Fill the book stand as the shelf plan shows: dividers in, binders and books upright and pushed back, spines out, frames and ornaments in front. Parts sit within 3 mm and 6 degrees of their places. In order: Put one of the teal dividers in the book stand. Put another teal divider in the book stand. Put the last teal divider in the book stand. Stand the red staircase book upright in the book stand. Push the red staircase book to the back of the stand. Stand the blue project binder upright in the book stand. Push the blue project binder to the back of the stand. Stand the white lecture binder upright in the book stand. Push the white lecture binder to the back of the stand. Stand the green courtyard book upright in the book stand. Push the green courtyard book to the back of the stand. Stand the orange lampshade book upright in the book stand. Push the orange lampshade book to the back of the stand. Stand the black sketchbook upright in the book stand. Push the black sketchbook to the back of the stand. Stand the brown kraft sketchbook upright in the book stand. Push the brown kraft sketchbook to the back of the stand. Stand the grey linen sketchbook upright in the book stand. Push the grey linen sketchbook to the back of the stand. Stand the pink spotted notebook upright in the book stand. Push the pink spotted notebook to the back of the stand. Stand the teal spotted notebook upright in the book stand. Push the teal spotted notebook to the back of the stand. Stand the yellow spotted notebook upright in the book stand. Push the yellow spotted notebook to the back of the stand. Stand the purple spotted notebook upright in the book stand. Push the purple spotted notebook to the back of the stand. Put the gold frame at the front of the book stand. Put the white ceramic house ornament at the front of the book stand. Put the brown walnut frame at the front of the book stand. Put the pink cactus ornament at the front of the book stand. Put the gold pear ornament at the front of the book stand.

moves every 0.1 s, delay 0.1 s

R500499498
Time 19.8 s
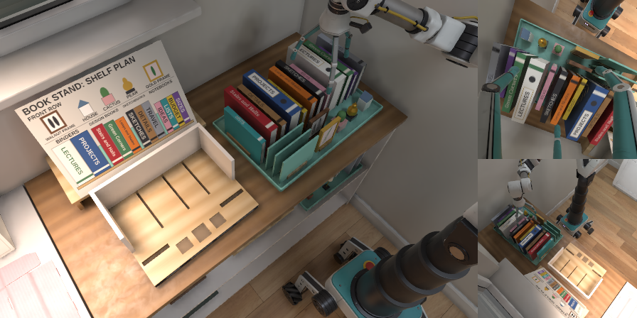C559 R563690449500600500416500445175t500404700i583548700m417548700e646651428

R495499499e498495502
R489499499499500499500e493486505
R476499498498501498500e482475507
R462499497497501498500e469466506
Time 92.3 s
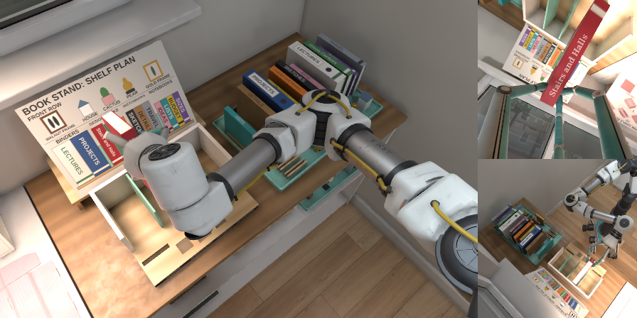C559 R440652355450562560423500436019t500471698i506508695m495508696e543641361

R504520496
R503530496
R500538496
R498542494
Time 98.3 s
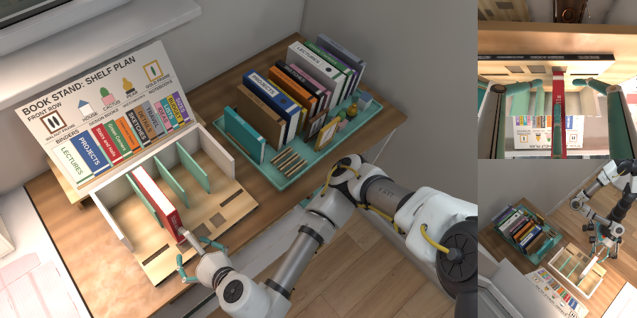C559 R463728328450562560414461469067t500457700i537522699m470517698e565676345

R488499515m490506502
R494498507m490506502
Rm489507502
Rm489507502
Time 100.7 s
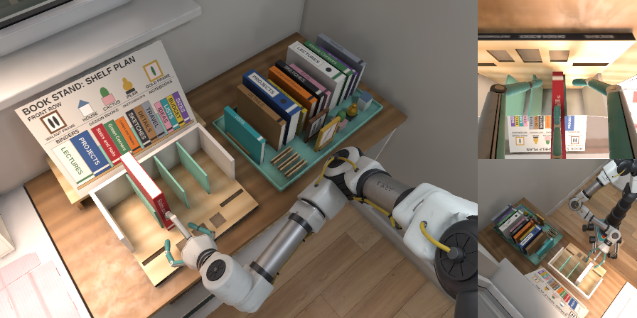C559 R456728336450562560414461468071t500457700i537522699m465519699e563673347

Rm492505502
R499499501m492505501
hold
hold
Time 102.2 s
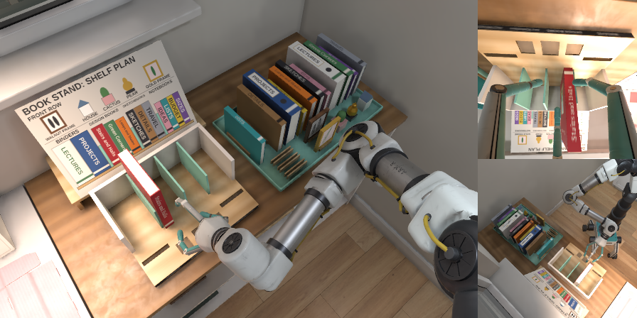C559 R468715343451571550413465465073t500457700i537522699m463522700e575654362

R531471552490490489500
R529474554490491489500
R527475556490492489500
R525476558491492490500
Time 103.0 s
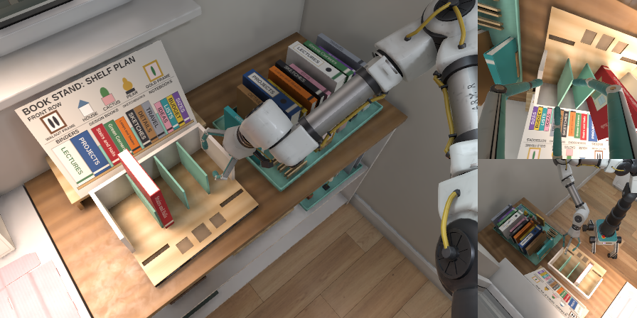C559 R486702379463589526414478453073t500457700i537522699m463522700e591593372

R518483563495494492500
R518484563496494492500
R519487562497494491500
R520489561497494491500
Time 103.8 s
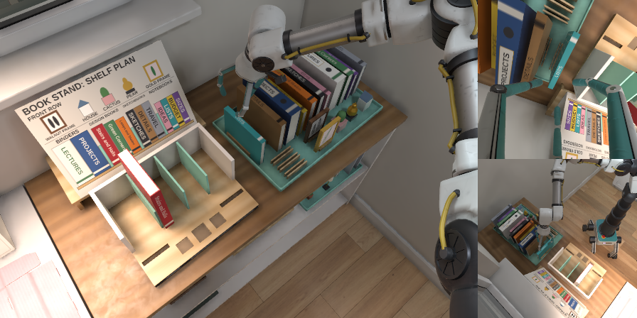C559 R499694424478597513419490442073t500457700i537522699m463522700e590587371

R522498558500494492500
R524502555501495493500
R524507546501497494500
R521510535501498494500
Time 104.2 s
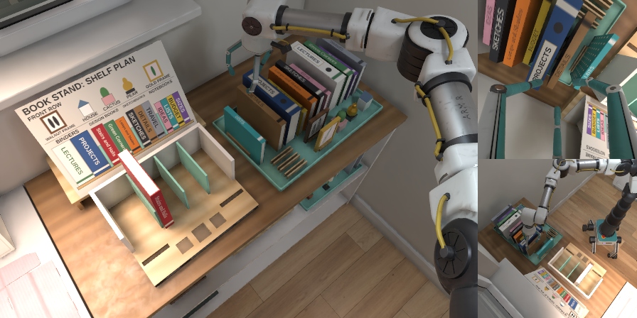C559 R506694445485598511423495437073t500457700i537522699m463522700e586608374

R513511522
R507509513502499497500
R504507506502499498500
R504505502
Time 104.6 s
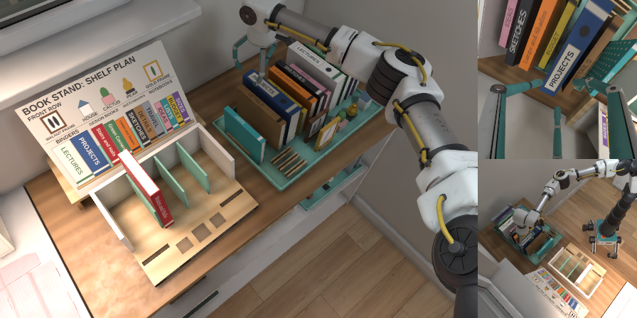C559 R511699453489599510424498435073t500457700i537522699m463522700e578625373

hold
R502501498
hold
hold
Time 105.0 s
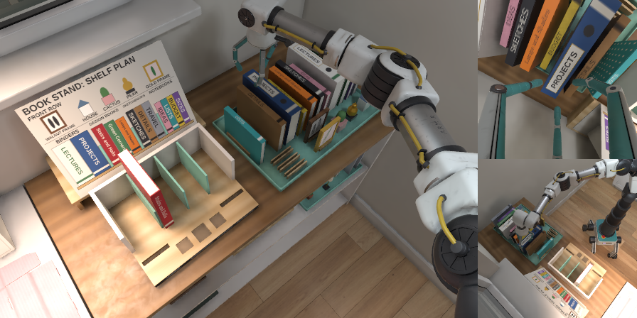C559 R511700454490599511424500435073t500457700i537522699m463522700e576627372

hold
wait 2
R504497496
hold
R504497496
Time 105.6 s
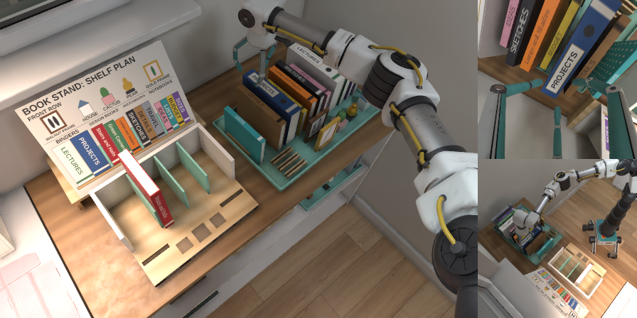C559 R511700454490599511424500435073t500457700i537522699m463522700e577626372

hold
hold
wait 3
R502502497501500499500
R502506497
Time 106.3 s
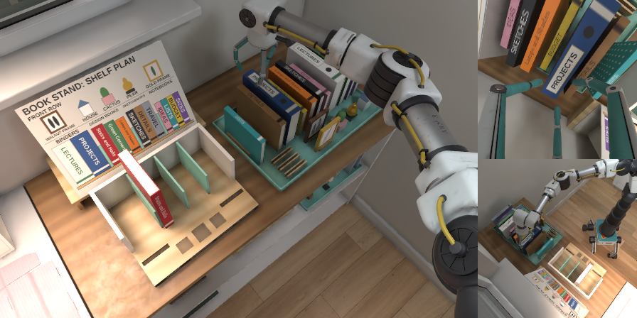C559 R511700454490599511424500435073t500457700i537522699m463522700e577626372

R501511497501500499500
R502515497
R502518497
R503519497
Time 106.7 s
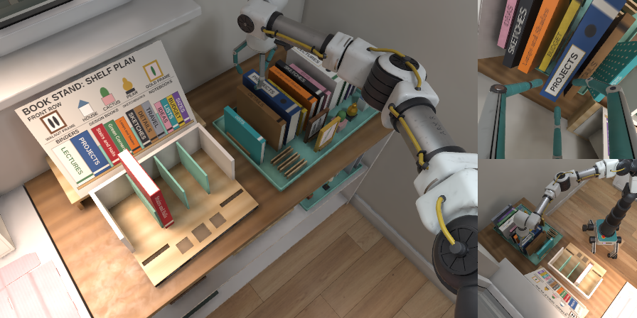C559 R511704454491599512424501435073t500457700i537522699m463522700e576628372

R502517497
R502513497
R502507497
hold
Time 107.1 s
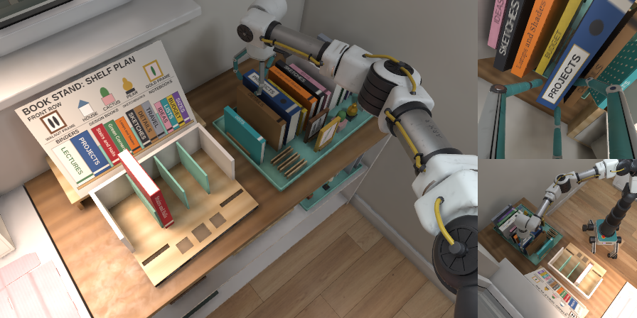C559 R511711454492599512424501435073t500457700i537521699m463522700e575631371

hold
Ri499500501
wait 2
Rt500506500i495498500m505497500
Rt500512500i491495500m510494500
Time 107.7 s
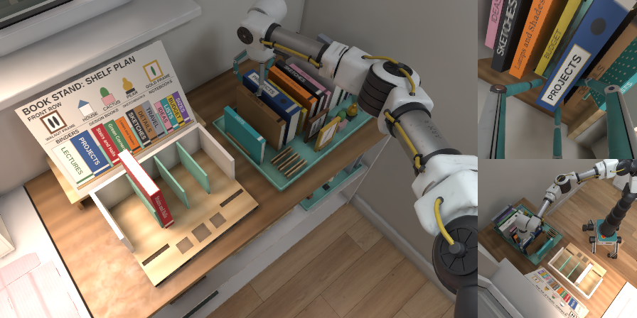C559 R511711454492599512424501435072t500458700i536521700m463521700e575632371

Rt500513500i489494500m510494500
Rt500502499i498498499m501499499
Rt500515496i485489495m514490496
Rt500529491i470479488m531479489
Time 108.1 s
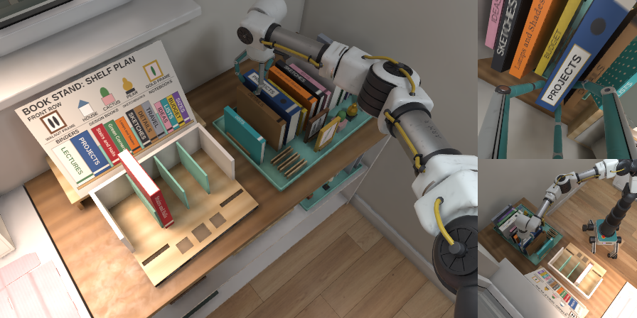C559 R511711454492599512424501435058t500464700i529519700m470519700e575631371

Rt500538487i461473483m540473483
Rt500539486i473473486m528473486
Rt500537488i486473491m513473491
Rt500537488i493472493m506472493
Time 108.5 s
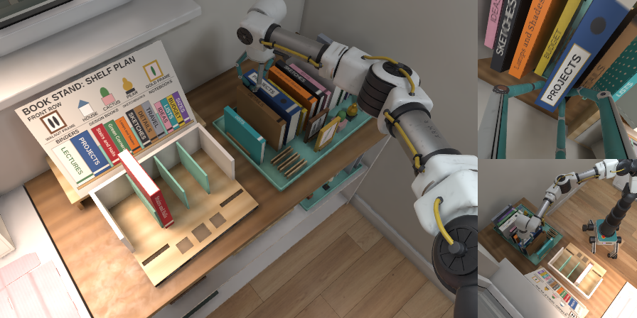C559 R511712454492599512424502435035t500465699i508516694m492516695e575632371

R503497497i494471493m506471493
Ri495471493m505471493
Ri497471493m503471493
Ri498471494m502471494
R503496497t500540488i500471494m501471494
R503490497i501470495m499470494
R503482497501500500500i503470495m498470495
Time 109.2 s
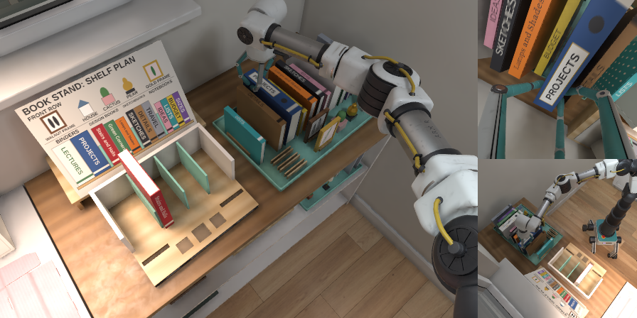C559 R511712454491599512424501435034t500462699i509514695m491514695e575631371

R503469497502500501500
R503459497503500501500
R503451498503500502500
R504450497503500501500
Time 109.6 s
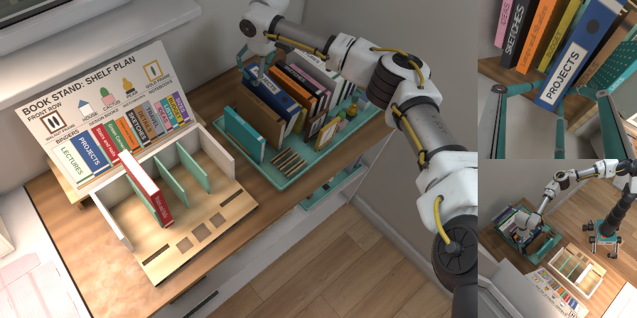C559 R511703454490599513424501435035t500462699i511513696m491513695e579627372

R505446497504500503500t500541487i499470493m497470495
R504438496506499504500e522433503
R504434494509499506500e525412498
R505434491511499507500
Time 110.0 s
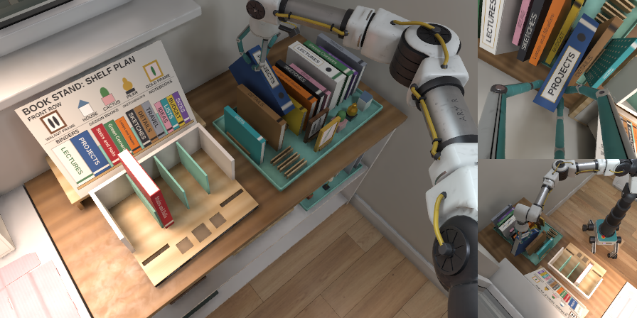C559 R511684455485597519424501435036t500461699i513513697m491513695e587602374

R507434490511500509500i496470491m496471495
R507432491512500511500
R506430491513499512500
R505432488513497512500
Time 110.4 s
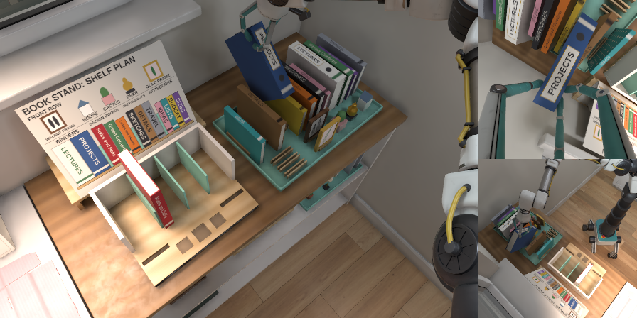C559 R511664454475592531424502435036t500461699i513512697m491512695e596581369

R504442481513495512500
R501457474514492513500
R497471467515491514500
R493480462515490515500
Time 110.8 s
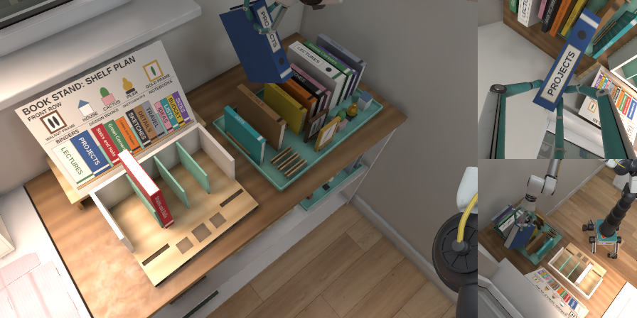C559 R511646449460580544428502430036t500461699i513512696m490512696e608565359

R488485456513489515500
R483488452512489515500
R477489450511489515500
R470489447511490515500
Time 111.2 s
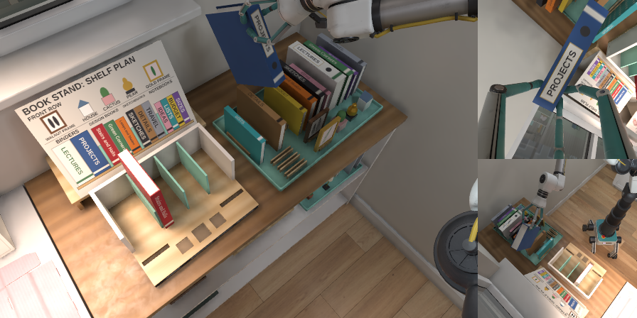C559 R505640435442565549436502423036t500460699i513512696m489512696e621563352

R464486445510491514500
R458483444509492512500i496472493
R456482445507494510500
R454482446506496508500e485538519
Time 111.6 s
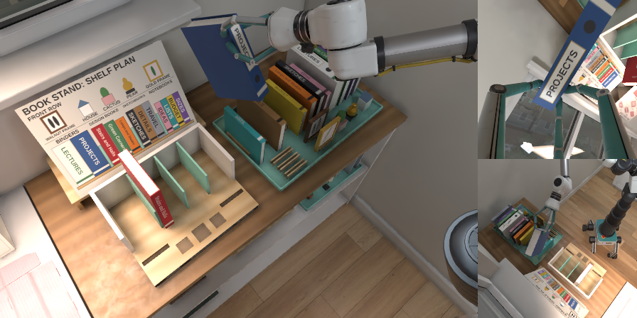C559 R492636417428549549444501417036t500460699i513511695m488511697e631583355

R453483447505497507500
R452483448504498505500t500543486i497473494
R452482449503498504500
R452483450502499503500
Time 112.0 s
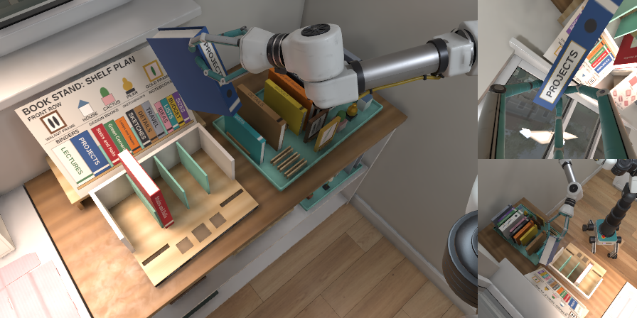C559 R475631400423542549447501415036t500460698i513511695m488511697e623594362

R452484450
R451485450t500542489i475482487m524482486
R451485449501501501500
R451486449501502501500
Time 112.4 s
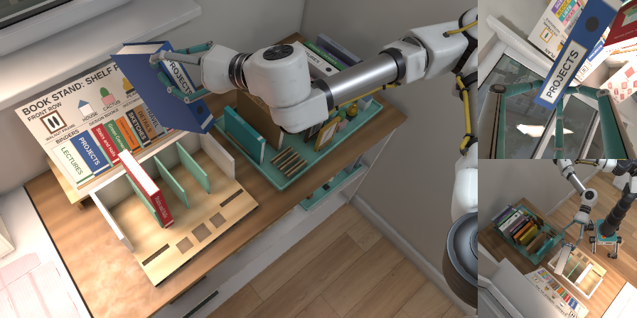C559 R458627383423541548447500415034t500462698i508514694m492514695e604601370

R452486449500503500500i486476490m512474490
R452488448499503499500e415524502
R452490447499504497500i487475491m510474491e412522494
R453494445498505496500e408517485
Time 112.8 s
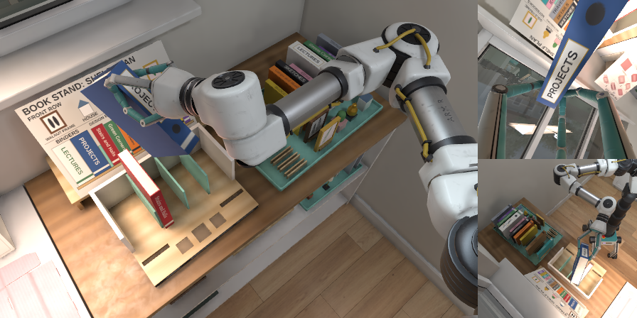C559 R440624366425542550444500417032t500463698i506514693m497515694e575612374

R457501443497507495500i488475491m508474492e411515478
R465512442496510494500m506474493e415512471
R476523445494512493500
R492537454493514492500t500538489i490475492m505474493
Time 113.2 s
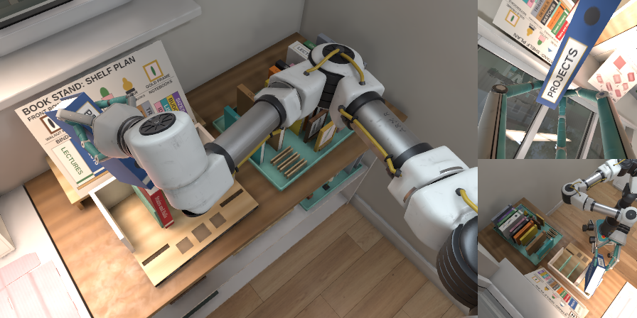C559 R426627348433550555437500422032t500463698i506514694m496515694e543617367

R506544466493514492500m504474493
R515544479494512493500i492476493m503473494
R517537489496509495500
R514528494t500538489m502473494
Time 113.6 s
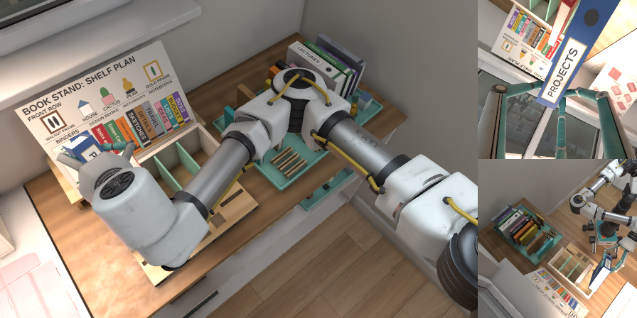C559 R428643337446560560426500433032t500463698i506514694m496515694e527623358

R510519497499503498500i493476493m501473494
R506511497
R504506497i494475493m500473495
hold
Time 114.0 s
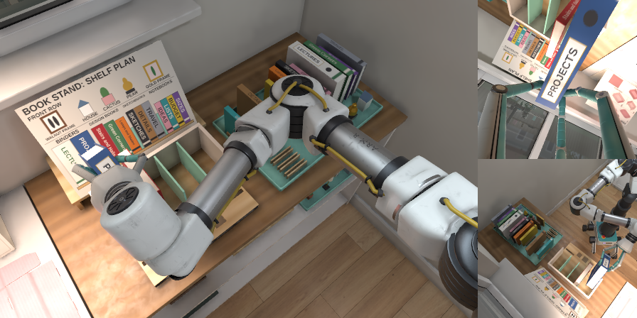C559 R431651337450562560423500436032t500463698i506514694m496514694e527627357

Rm499472495
hold
Ri495475493m498471495
hold
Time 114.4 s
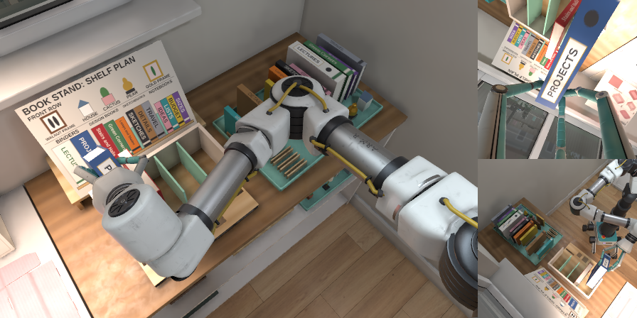C559 R431652337450562560423500436032t500463699i506514694m496514694e527628357

R502496498500500500500t500539488m497471495
hold
Ri496474493m496470495
hold
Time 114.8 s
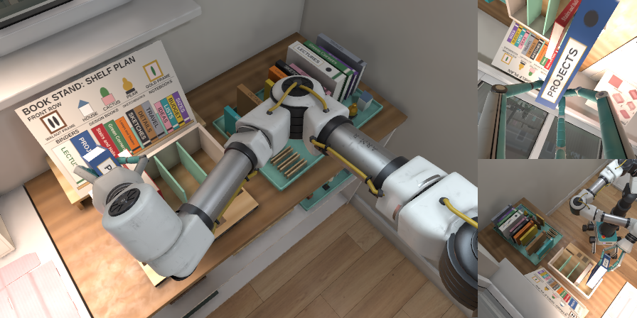C559 R431652337450562560423500436032t500462698i506513694m496514694e528628357

Rt500541487i495473492
hold
hold
Ri496472492m496471495
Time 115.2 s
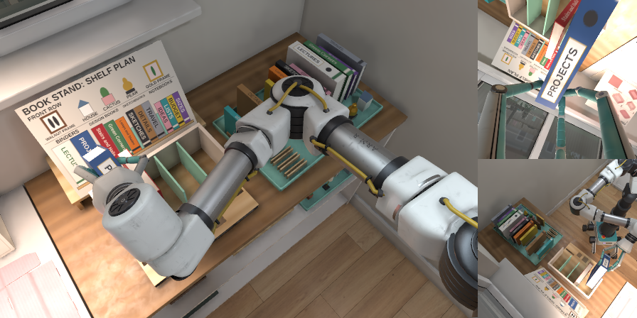C559 R431652337450562560423500436032t500462698i506513694m496514694e528628357

hold
hold
Ri496471492m495472496
hold
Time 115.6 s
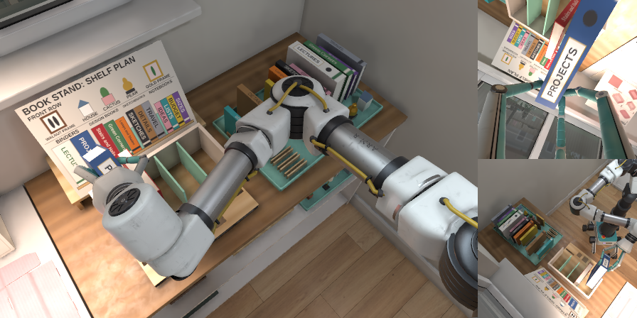C559 R431652337450562560423500436032t500462698i506513694m496514694e528628357

R501496498
R500496499
hold
hold
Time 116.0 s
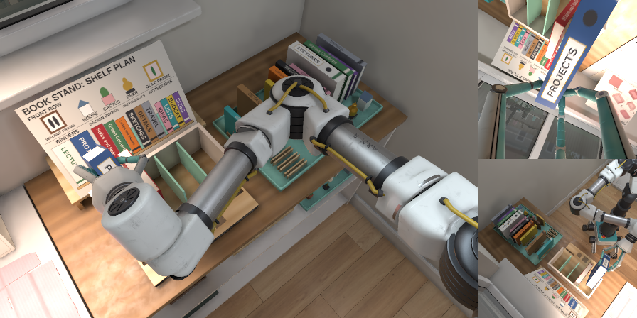C559 R430652337450562560423500436032t500462698i506513694m496514694e528628357

hold
R498498503500502500500
R493501508499504501500
R488509514499506501500
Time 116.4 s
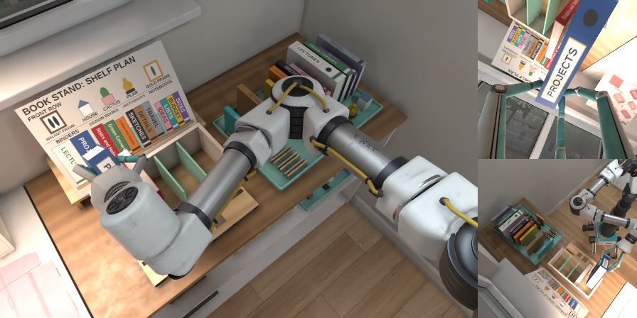C559 R430652338450562560423500437032t500462698i506513694m496514694e527628357

R486519516499507501500
R491532513500505501500e504509500
R499543507
R505548504i496471492m494472496
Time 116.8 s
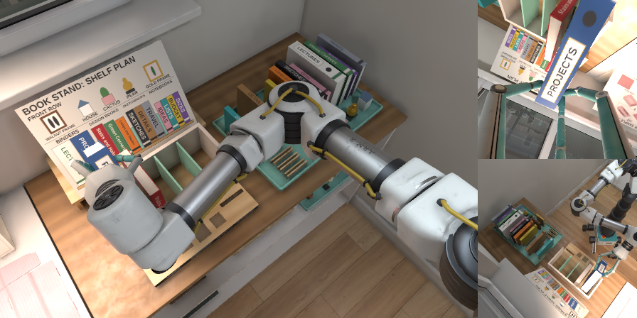C559 R425661344454563563418498442032t500462698i506513694m496514694e527630356

R508549503
R507543502
R506535501
R504525499
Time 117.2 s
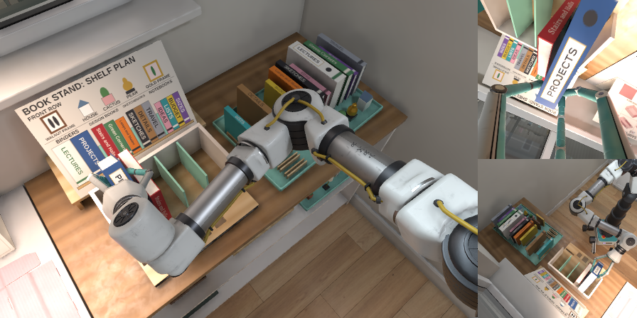C559 R427678345454562563418498443032t500462698i506513694m496513694e531636357

R504517498
R506508493
R511501487
R518497477e501501500
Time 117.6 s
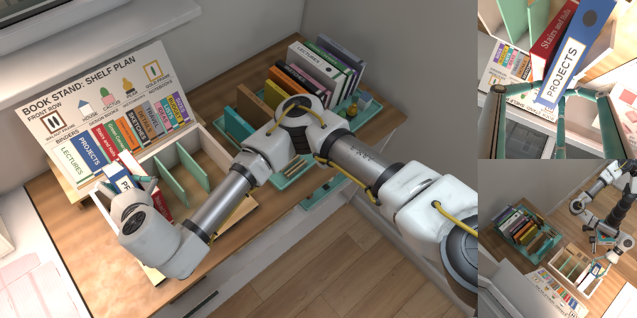C559 R428684345454562563418497442032t500461698i506512694m495513694e532639356

R524498470e501504499
R528501465e500507497
R530503463t500543486m494473497e499510495
R531507462e498512494
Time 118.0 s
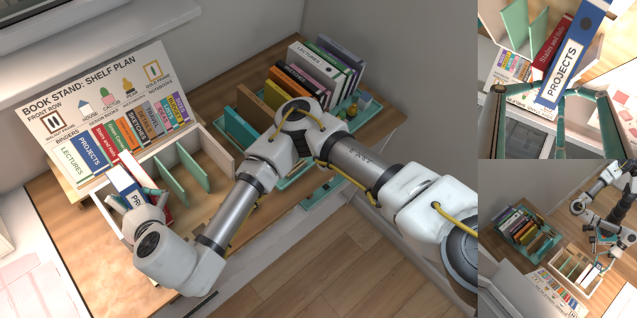C559 R436685335453562563418497442032t500461698i506512694m495513694e532641355

R530510463
R529513464
R529515465
R528518466e494508492
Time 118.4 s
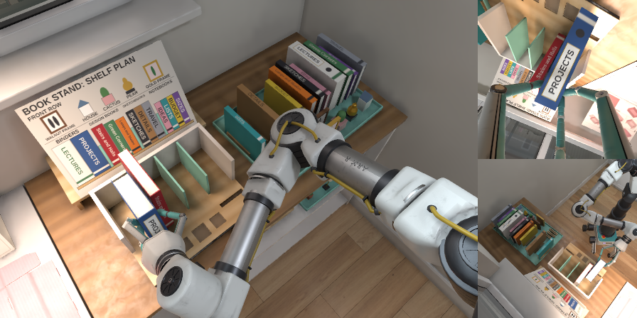C559 R447690322453562563419497442032t500462698i507513695m494513694e530648351

R526519468499501499500e484486496
R521516475e479474499
R516511482e481474499
R511506489e489483500
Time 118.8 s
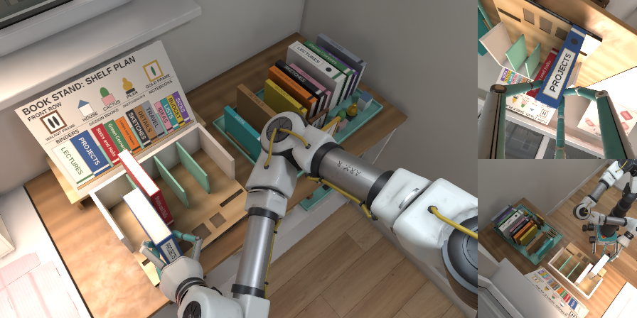C559 R454696313453562563418497442032t500462698i507512695m494513694e526645349

hold
hold
hold
hold
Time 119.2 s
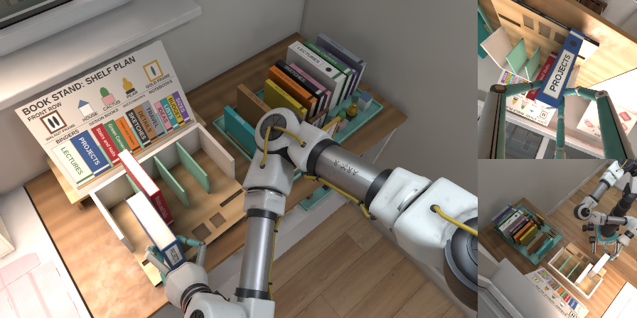C559 R456697312453562563418497443032t500462698i507513695m494513694e523641349

Rt500485500i511506500m489506500
Rt500481500i512507500m488507500
R502498498t500479500i512508500m489508500
R501499499500500500500t500494500i513509500m488510500
Rt500506500i518508502m482508502
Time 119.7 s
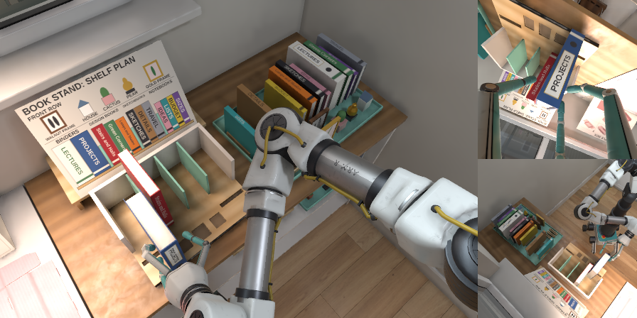C559 R456697311454563563418497443067t500441698i522521695m480522694e523641349

Rt500509501i520506503m478506503
Rt500506501i513502503m486500503
Ri506499502m493498502
Rm498498502
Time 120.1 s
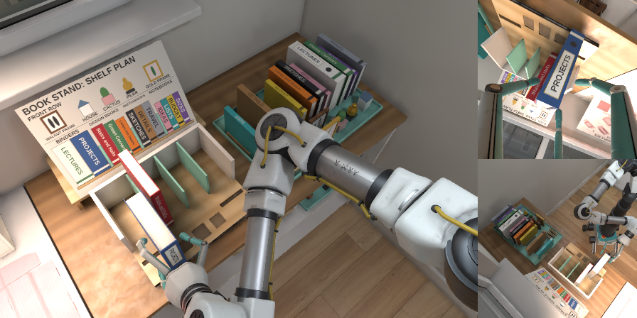C559 R456697312454562563418497443085t500451699i541526698m459527698e523641349

Ri501499501
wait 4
R500500499
hold
hold
hold
